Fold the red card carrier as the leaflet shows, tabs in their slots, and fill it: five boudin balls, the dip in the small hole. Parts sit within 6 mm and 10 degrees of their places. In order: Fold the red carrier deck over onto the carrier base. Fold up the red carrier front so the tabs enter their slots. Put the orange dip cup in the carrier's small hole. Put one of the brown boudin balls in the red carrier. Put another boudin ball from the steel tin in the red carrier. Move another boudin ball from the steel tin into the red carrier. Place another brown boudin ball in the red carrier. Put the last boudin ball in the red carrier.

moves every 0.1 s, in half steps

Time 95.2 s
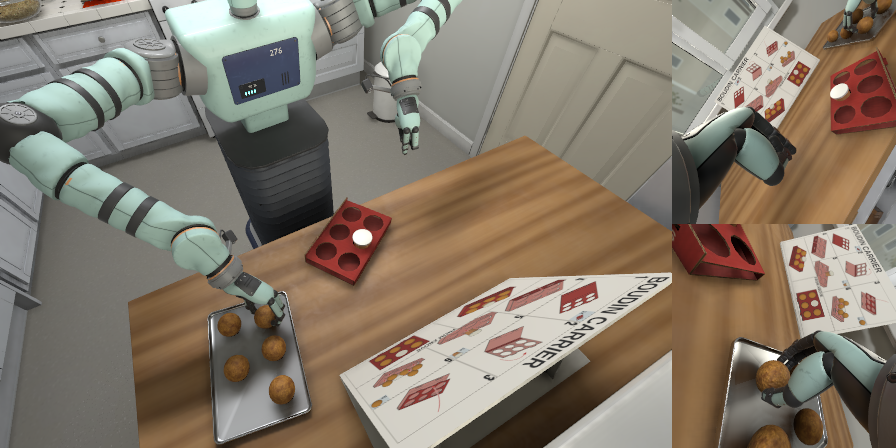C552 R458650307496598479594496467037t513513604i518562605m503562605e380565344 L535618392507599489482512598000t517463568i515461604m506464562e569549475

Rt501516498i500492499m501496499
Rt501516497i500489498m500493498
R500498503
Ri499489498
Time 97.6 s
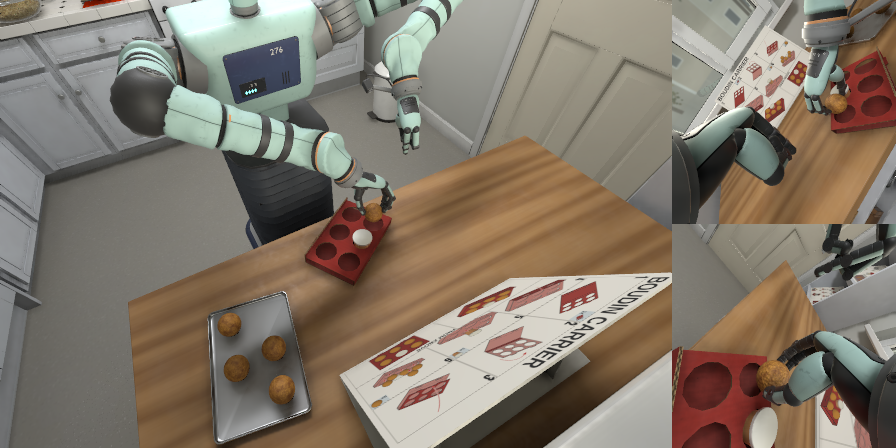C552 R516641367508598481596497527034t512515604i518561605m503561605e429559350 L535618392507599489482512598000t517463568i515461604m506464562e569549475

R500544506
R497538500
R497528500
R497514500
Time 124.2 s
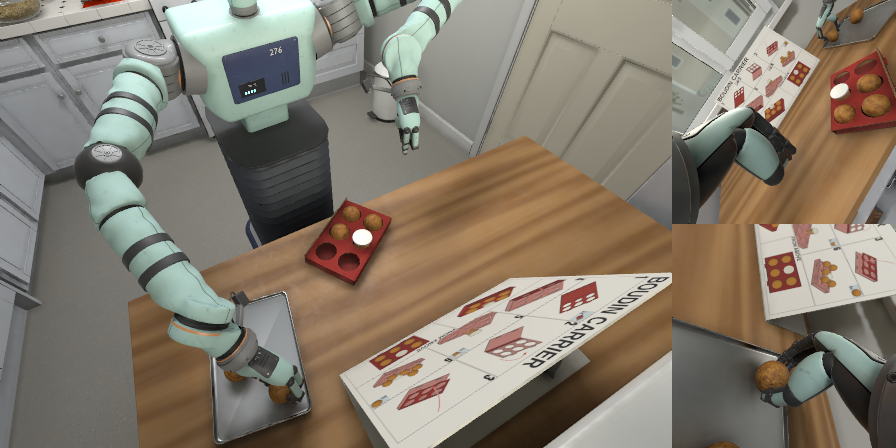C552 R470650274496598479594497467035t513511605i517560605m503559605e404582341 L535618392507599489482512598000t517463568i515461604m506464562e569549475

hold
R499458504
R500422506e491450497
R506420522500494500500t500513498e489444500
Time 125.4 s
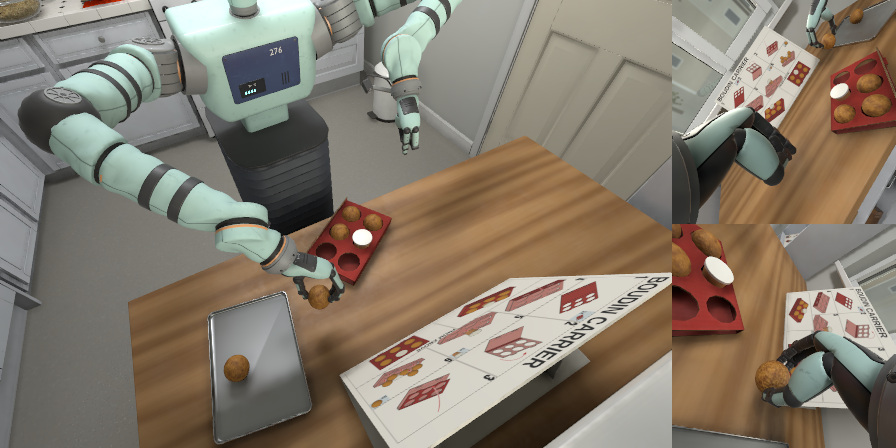C552 R488635313504598479600496502034t512512604i518559605m503558605e400560343 L535618392507599489482512598000t517463568i515461604m506464562e569549475

R546498605500472500500
R545500604501472501500
R543502599503472500500
R533516578501478499500e537504505
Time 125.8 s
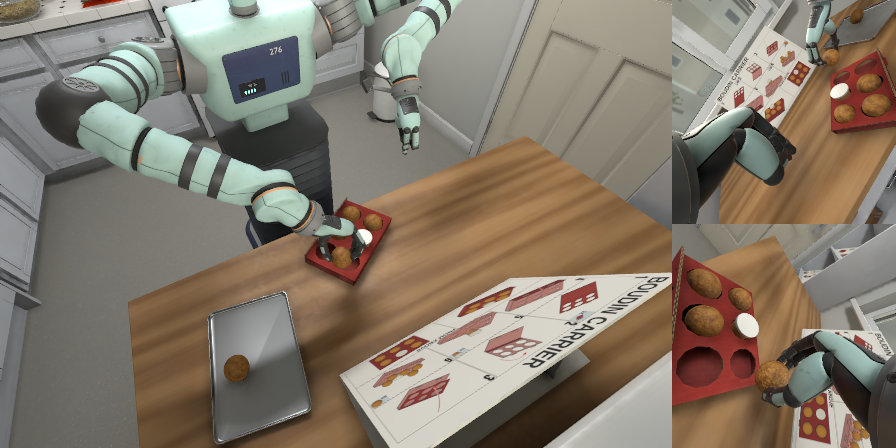C552 R498636335508598480597497523034t512512604i518559605m503558605e407558344 L535618392507599489482512598000t517463568i515461604m506464562e569549475

R520532552500486500500e535512503
R508542527e525526499
R499546510e517532497
R497538503501500499500e511530497
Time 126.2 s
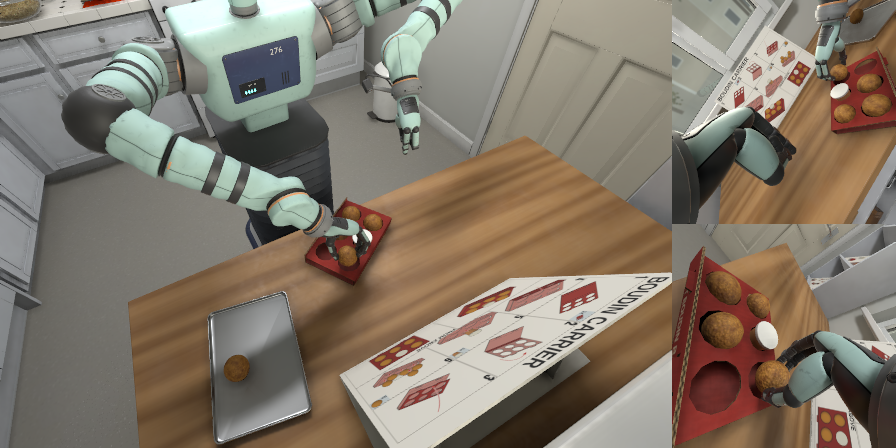C552 R500646339508598481596497527034t512512604i518559605m503558605e414561345 L535618392507599489482512598000t517463568i515461604m506464562e569549475

R497530503t502516497i499491498
R497514503
hold
hold
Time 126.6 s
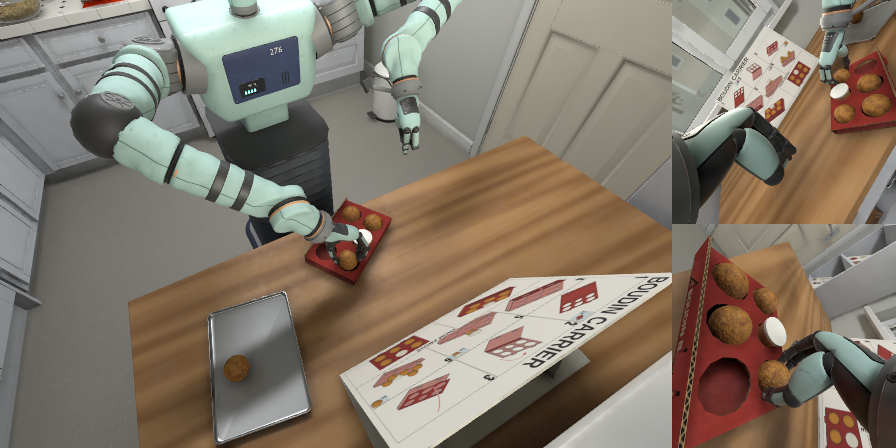C552 R500649339509598481596497527034t513512604i517560605m503558605e415564344 L535618392507599489482512598000t517463568i515461604m506464562e569549475

Rt501512499i500493499m500496499
Rt500504500i500498500m500499500
Rt500499500i500501500m500501500
Rt500499500m500501500
Rt500499500i500502500m500502500
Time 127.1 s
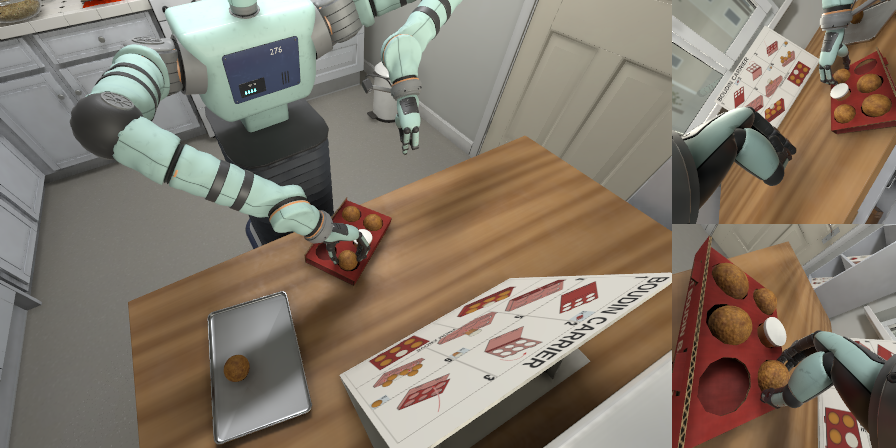C552 R500649339509598481596497527038t513510605i518562605m503560606e415564344 L535618392507599489482512598000t517463568i515461604m506464562e569549475

Rt500498500i500502500m500502500
Rt500495500i500507500m500507500
Rt500491500i500512500m500514500
Rt500489500i500514500m500516500
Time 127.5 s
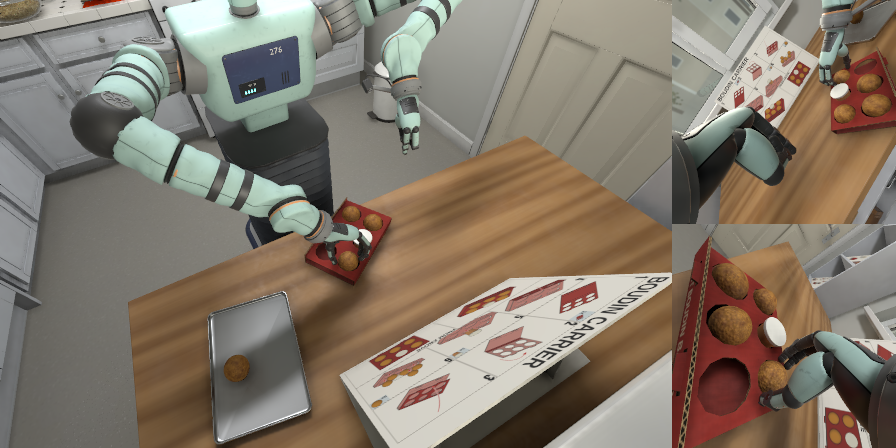C552 R500649339509598481596497527050t513505605i518569606m503568606e415564344 L535618392507599489482512598000t517463568i515461604m506464562e569549475

Rt500494500
Rt500498500
hold
hold
R497494503
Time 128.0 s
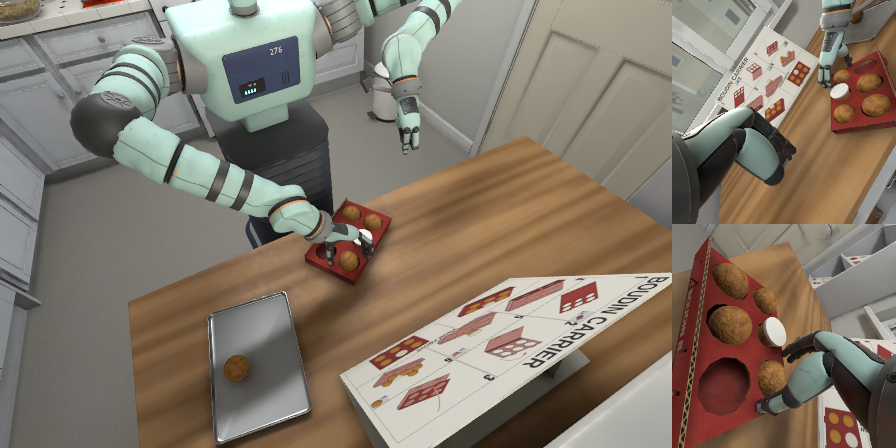C552 R500649339509598481596497527066t513499605i518578606m503579606e415564344 L535618392507599489482512598000t517463568i515461604m506464562e569549475

R497486503
R497458500
R493434496
R475442479500504500500
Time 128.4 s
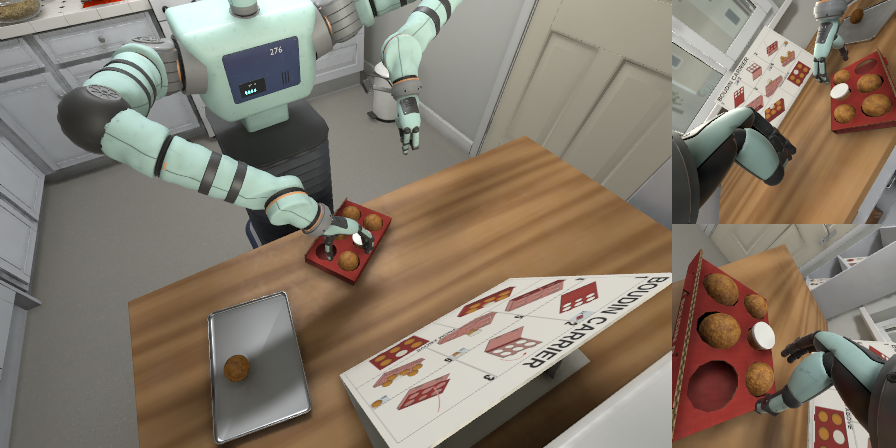C552 R500641339509598481596497527066t513500605i518578606m503579606e411560344 L535618392507599489482512598000t517463568i515461604m506464562e569549475

R457462459500508500500
R442482442500512500500
R433496431500514500500e440514493
R429500427500514500500e442520494
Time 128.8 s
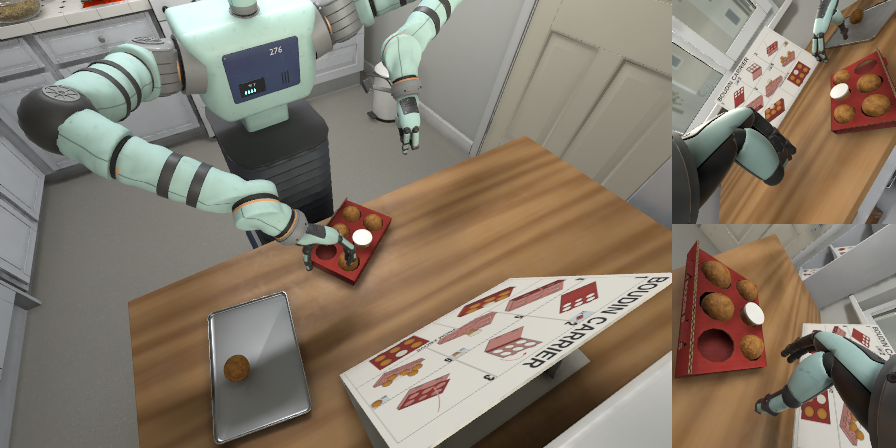C552 R488637327507598480598497519066t513500605i518578606m503579606e399560343 L535618392507599489482512598000t517463568i515461604m506464562e569549475

R428500425500512500500e442522497
R429498427500512500500e449526498
R429498427500514500500
R429500427499514501500
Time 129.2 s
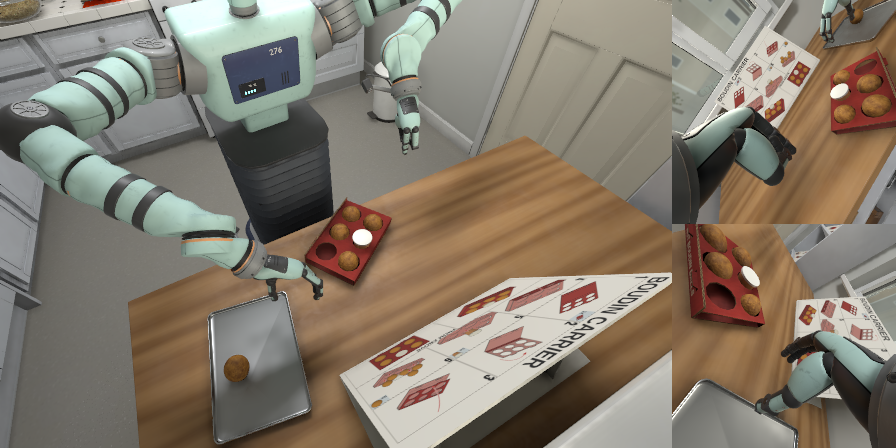C552 R472637310505598480600496509066t513500605i518578606m503579606e386565343 L535618392507599489482512598000t517463568i515461604m506464562e569549475

R430500425499514501500
R430498425500514500500
R429498427499514499500e479520502
R430500428497514500500
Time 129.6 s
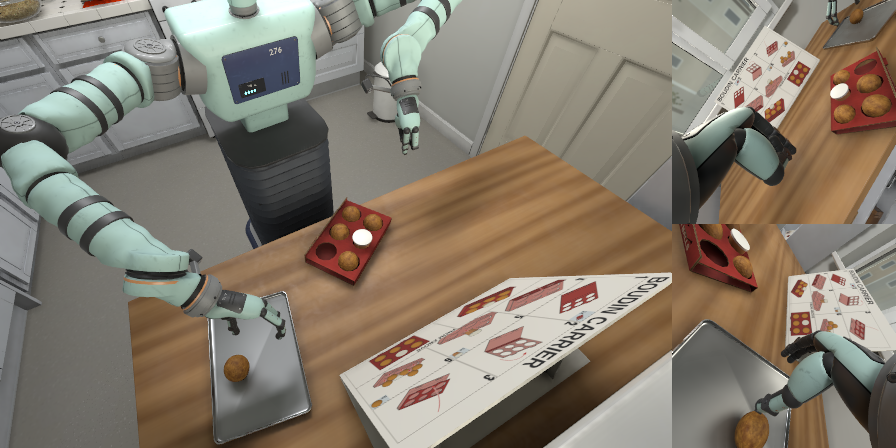C552 R457637293503598480600496499066t513500605i518578606m503579606e379570343 L535618392507599489482512598000t517463568i515461604m506464562e569549475

R435500432499514501500
R459502458
R487506488
hold
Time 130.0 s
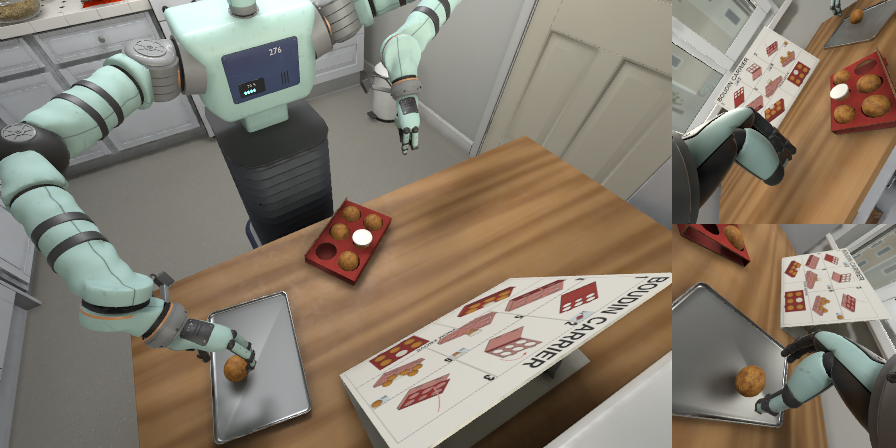C552 R448639283502598479600497493066t513500605i518578606m503579606e377574344 L535618392507599489482512598000t517463568i515461604m506464562e569549475

hold
hold
hold
R500516503t500502500i500498500m500498500
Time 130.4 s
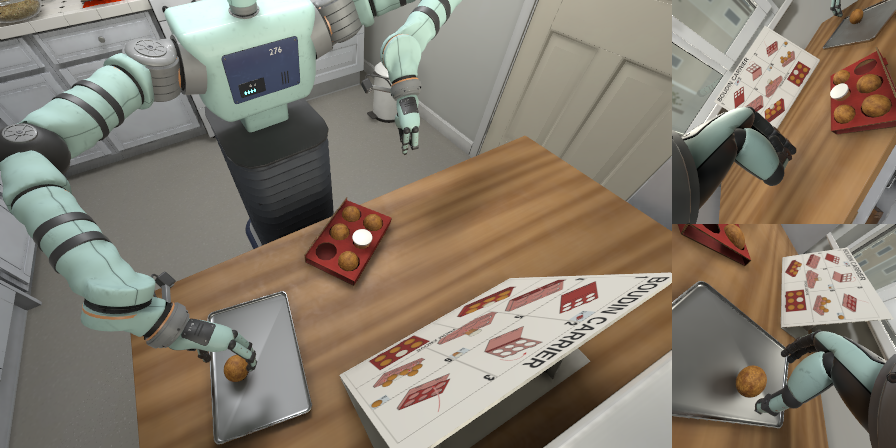C552 R448639283501598479600497492066t513500605i518578606m503579606e377574344 L535618392507599489482512598000t517463568i515461604m506464562e569549475

R500534503t500504500i500496500m500495500
R500540503i500496500
R499536504t500504500i500496500m500495500
R499526504t500504500i500496500m500495500
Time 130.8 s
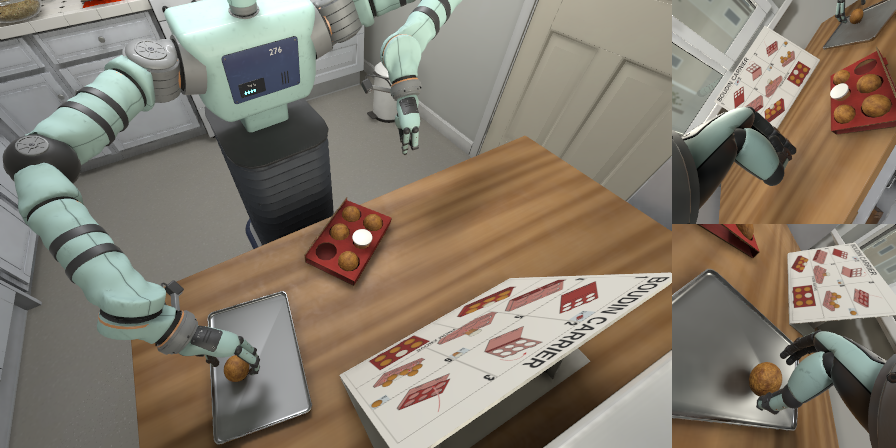C552 R448647283501598479600497492058t513503605i518574606m503574606e378579343 L535618392507599489482512598000t517463568i515461604m506464562e569549475

R500514503i500496500m500495500
Rt500504500i500496500m500495500
R500498503i500496500m500495500
Rt500504500i500495500m500494500
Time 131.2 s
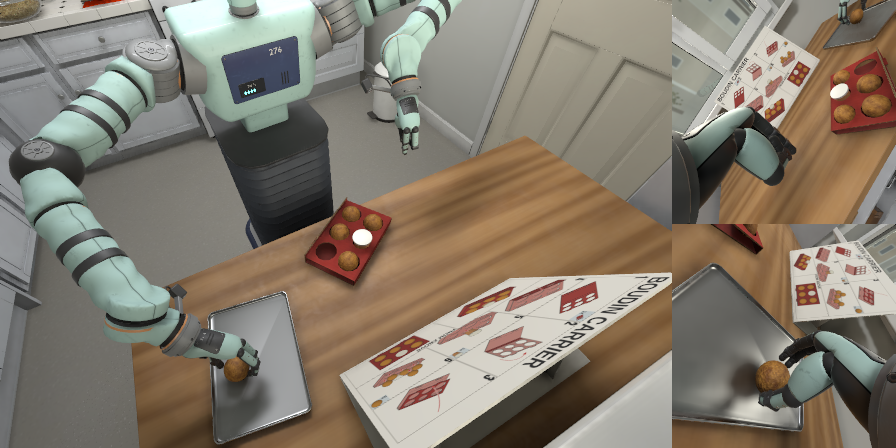C552 R448650283501598479600497492048t513508605i518569606m503567606e379580343 L535618392507599489482512598000t517463568i515461604m506464562e569549475

Rt500504500i500495500m500494500
Rt500504500i500495500m500494500
Rt500504500i500494500m500494500
Rt500499500i500494500m500499500
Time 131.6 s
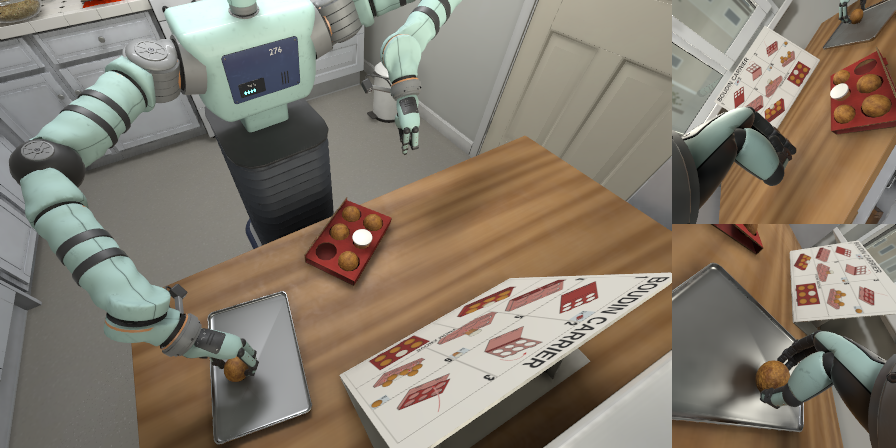C552 R448650283501598479600497492039t513511605i518563606m503561606e379580343 L535618392507599489482512598000t517463568i515461604m506464562e569549475

Rt500502500i500498500m500498499
Rt500509499i500496499m500497499
Rt500516498i500493498m500495498
Rt501517497i500492498m501495498
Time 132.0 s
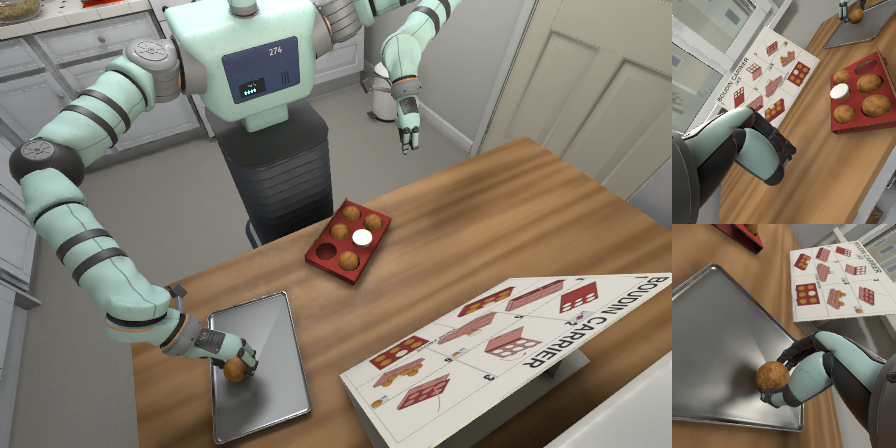C552 R448650283501598479600497492036t513512605i518561605m503560605e379580343 L535618392507599489482512598000t517463568i515461604m506464562e569549475

Rt501517497i500490498m501492498
R500490503t501512499i500493499m500494499
R500460503m500494499e500476500
R500430506e494460500
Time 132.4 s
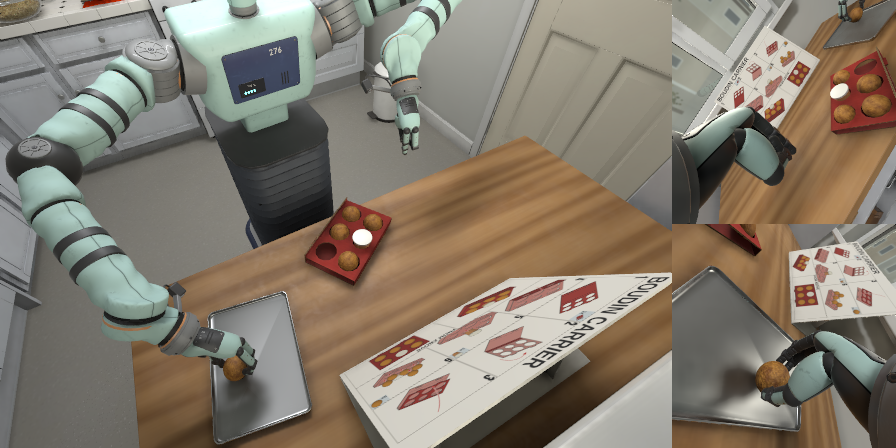C552 R448647283502598479600497492035t513513605i518560605m503559606e378578343 L535618391507599489482512598000t517463568i515461604m506464562e569549475

R506426517500498500500t500512498e492458503
R516440529500494500500t500513497i499493498e496464504
R531462554500486500500t500514497i499492498m500494498e501472501
R546484577501480499500t500515498
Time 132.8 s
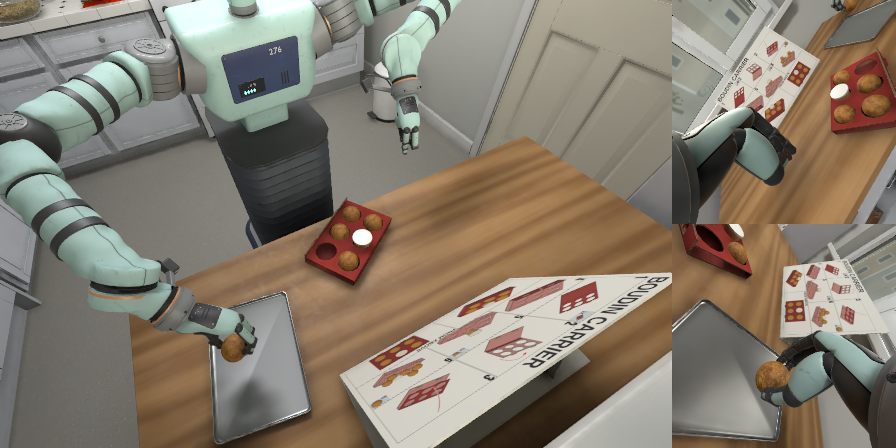C552 R452634290503598479600497498034t513513604i518560605m503559606e376569344 L535618392507599489482512598000t517463568i515461604m506464562e569549475

R550496587501478499500t500513498i500493499
R553498589500478500500t500515498i500492498
R553498592500478500500t500516497i499491498m501493498
R553498592503476500500i499491498e527488495
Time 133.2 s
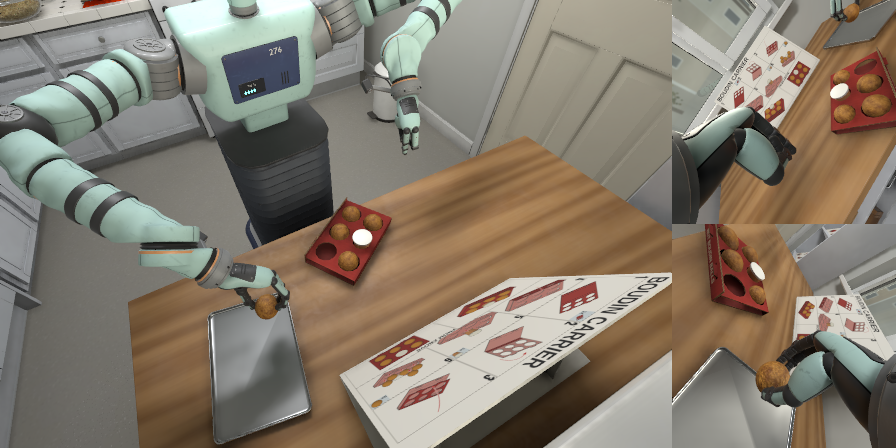C552 R464634309506598479599497514034t513513604i518560605m503559606e377566344 L535618392507599489482512598000t517463568i515461604m506464562e569549475

R553500592503476500500e534490494
R554500591500476500500
R553498589500478500500t500514498i500492498m500494498
R550498589500478500500t500513498i500493499
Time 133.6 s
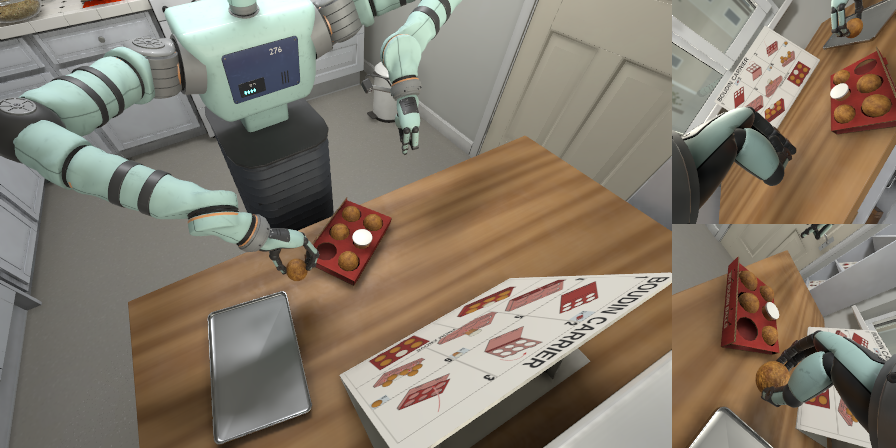C552 R476635329509598481595497531034t513513604i518560605m503559606e385563343 L535618392507599489482512598000t517463568i515461604m506464562e569549475

R550500587501478499500t500511499i500494499m500495499
R547504581501478499500e554498496
R532520559500484500500t500512498m500495498e545506496
R516536535500492500500t501514498i499493499m500494498
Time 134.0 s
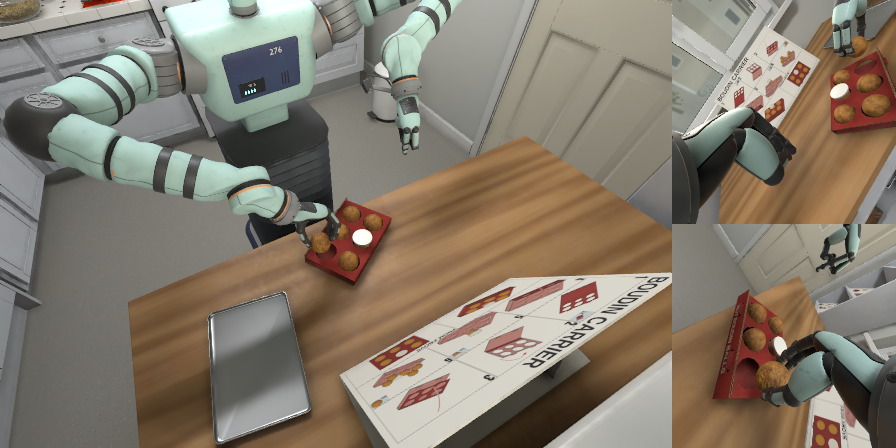C552 R486637345512598482589497545035t513512605i518560605m503559606e395563342 L535618392507599489482512598000t517463568i515461604m506464562e569549475

R506542517t501515498i499492499
R500540506i499492498
R496534502t500512498i500493498
R497526503t500511498i500494498m501495498
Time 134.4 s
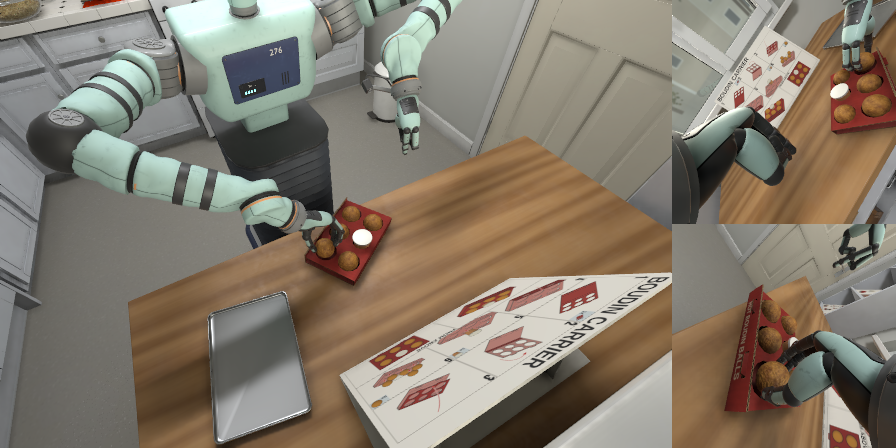C552 R487647347512598483589497546034t514513605i518560605m503559606e398568341 L535618392507599489482512598000t517463568i515461604m506464562e569549475

R499514501
hold
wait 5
R499498501
hold
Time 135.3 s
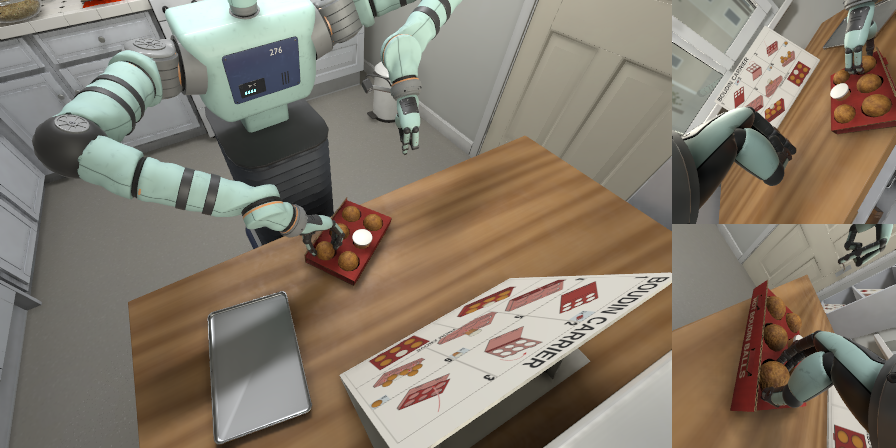C552 R487649347513598483589497546035t514512604i518560605m503559605e398570341 L535618392507599489482512598000t517463568i515461604m506464562e569549475

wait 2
Rt500506500i500497500m500498500
Rt499500500i500499500m500499500
Rt500499500i500501500m500501500
Rt500499500i500502500m500502500
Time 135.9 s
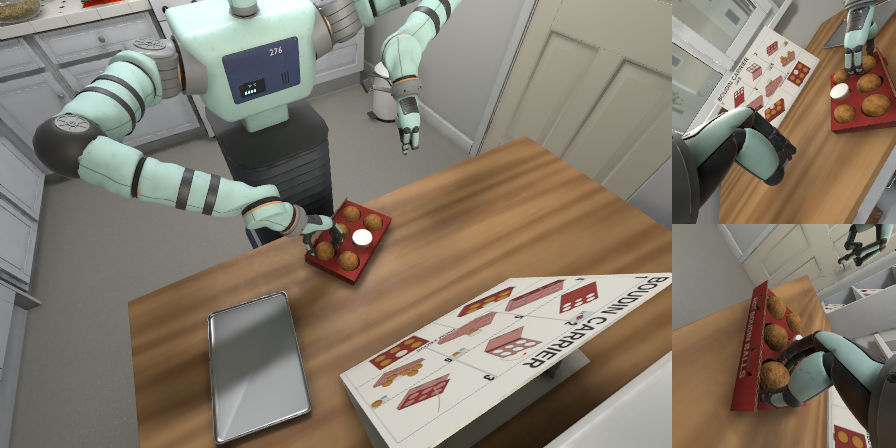C552 R487649347513598483589497546038t513510605i518561605m503560606e398570341 L535618392507599489482512598000t517463568i515461604m506464562e569549475

Rt500499500i500502500m500502500
Rt500498500i500503500m500503500
Rt500493500i500509500m500511500
Rt500488500i500514500m500516500
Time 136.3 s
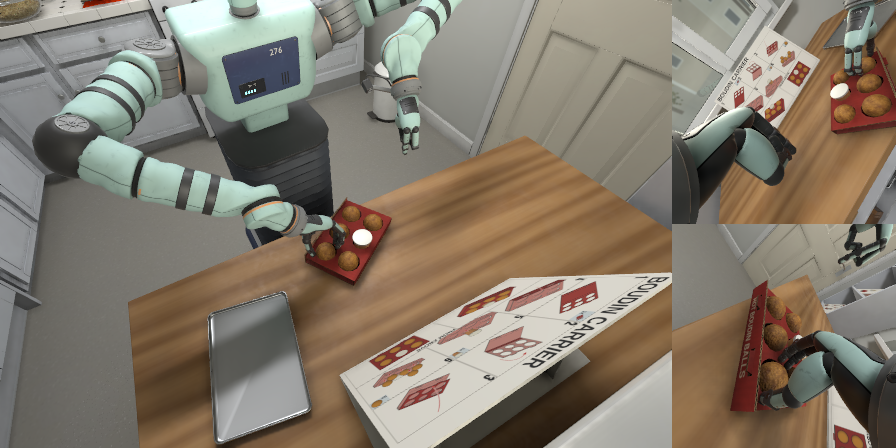C552 R487649347513598483589497546049t513506605i518568605m503568606e398570341 L535618392507599489482512598000t517463568i515461604m506464562e569549475

Rt499491500i500513500m500514499
Rt499496500
R497496503
hold
R499494501
